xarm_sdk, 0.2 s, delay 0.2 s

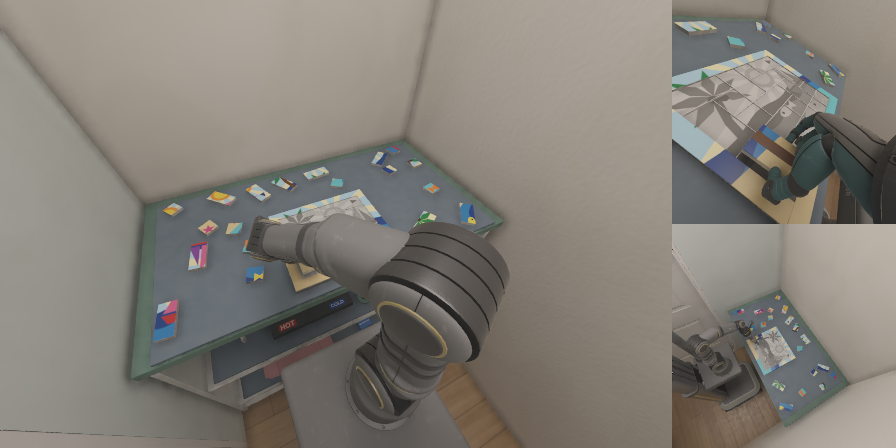R 380 48 47, 28 15 -95, 5 -99 -14, 24, tips 13 14 91, 13 64 92, 5 38 53. Base. Camera 11 127 583, 61 -28 -74, -41 -91 0
arm.set_servo_cartesian([379.6, 48.4, 47.2, -171.3, -16.7, 0.1])
arm.set_gripper_position(258)
arm.move_thumb(13.1, 13.7, 90.9)
arm.move_index(13.4, 63.6, 91.6)
arm.move_middle(5.1, 37.9, 52.9)
base.move(0.0, 0.0, 0.0)

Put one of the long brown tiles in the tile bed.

arm.set_servo_cartesian([378.7, 51.9, 40.7, -171.2, -16.5, -0.2])
arm.set_gripper_position(98)
arm.move_thumb(13.4, 22.2, 88.7)
arm.move_index(14.5, 55.3, 89.3)
arm.move_middle(5.1, 37.5, 53.5)
base.move(-0.1, 0.0, 0.0)
